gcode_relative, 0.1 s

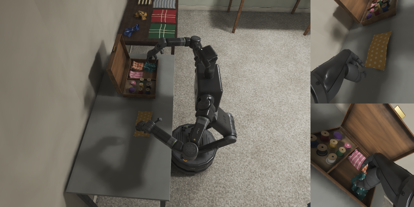R 458 -435 985, 0 0 -100, 98 20 0, 32, tips 15 14 124, 15 79 125, 6 44 74, -10 40 66, -21 39 59. L 456 287 932, 0 0 -100, -67 74 0, 5, tips 15 -32 124, 16 -61 125, 7 -44 74, -9 -41 66, -21 -39 60. Base. Camera 281 1130 2336, 6 -62 -78, -100 -8 -2

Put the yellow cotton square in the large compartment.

T1 G91 G1 X-1.2 Y13.6 Z0.5 A-0.2 B0.0 C1.9 S32.1
T2 G91 G1 X-0.4 Y1.8 Z0.2 A0.0 B0.0 C0.0 S5.7
